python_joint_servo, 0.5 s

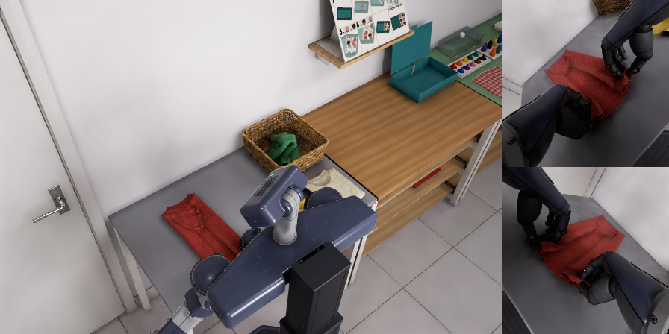R joints 85 43 -136 132 6 -65 46, 301 -74 817, -1 11 -99, 92 40 3, 2, tips 16 43 120, 21 60 123, 4 61 124, -12 60 122, -28 62 109. L joints 76 41 -138 133 -4 -73 62, 294 60 818, 0 -11 -99, -96 29 -4, 17, tips 15 -30 125, 21 -62 126, 4 -62 125, -13 -63 122, -28 -65 109. Torso joints 550. Base. Camera -525 524 2389, 55 -41 -73, -60 -80 0
right.servo_j([1.480, 0.752, -2.380, 2.311, 0.106, -1.131, 0.807])
right.gripper.move(0.002)
right.move_thumb(0.016, 0.043, 0.120)
right.move_index(0.021, 0.060, 0.123)
right.move_middle(0.004, 0.061, 0.124)
right.move_ring(-0.012, 0.060, 0.122)
right.move_little(-0.028, 0.062, 0.109)
left.servo_j([1.324, 0.721, -2.411, 2.318, -0.072, -1.278, 1.084])
left.gripper.move(0.017)
left.move_thumb(0.015, -0.030, 0.125)
left.move_index(0.021, -0.062, 0.126)
left.move_middle(0.004, -0.062, 0.125)
left.move_ring(-0.013, -0.063, 0.122)
left.move_little(-0.028, -0.065, 0.109)
torso.move(0.550)
base.move(0.000, 0.000, 0.000)

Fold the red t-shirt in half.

right.servo_j([1.454, 0.730, -2.339, 2.286, 0.127, -1.137, 0.788])
right.gripper.move(0.000)
right.move_thumb(0.018, 0.064, 0.110)
right.move_index(0.020, 0.045, 0.119)
right.move_middle(0.005, 0.053, 0.121)
right.move_ring(-0.012, 0.056, 0.121)
right.move_little(-0.027, 0.058, 0.109)
left.servo_j([1.305, 0.702, -2.370, 2.291, -0.050, -1.274, 1.060])
left.gripper.move(0.000)
left.move_thumb(0.015, -0.040, 0.125)
left.move_index(0.021, -0.051, 0.126)
left.move_middle(0.004, -0.052, 0.126)
left.move_ring(-0.013, -0.051, 0.122)
left.move_little(-0.028, -0.053, 0.110)
